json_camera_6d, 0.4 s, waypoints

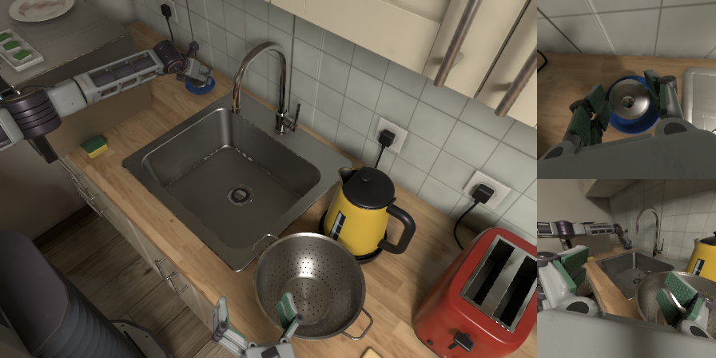R -29 219 673, -25 -72 65, 91 6 41, 112. L -249 -375 1346, 22 -5 97, 94 27 -20, 66. Camera 1061, 1 -62 -79
{"right": {"position": [-0.029, 0.219, 0.673], "rotation": [0.336, -0.694, -0.637, 0.909, 0.062, 0.413], "gripper": 0.112}, "left": {"position": [-0.249, -0.375, 1.346], "rotation": [0.251, -0.962, -0.105, 0.943, 0.268, -0.196], "gripper": 0.066}}

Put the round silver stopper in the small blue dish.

{"right": {"position": [-0.029, 0.219, 0.673], "rotation": [0.335, -0.694, -0.637, 0.909, 0.061, 0.412], "gripper": 0.112}, "left": {"position": [-0.250, -0.363, 1.360], "rotation": [0.251, -0.962, -0.105, 0.944, 0.268, -0.195], "gripper": 0.053}}
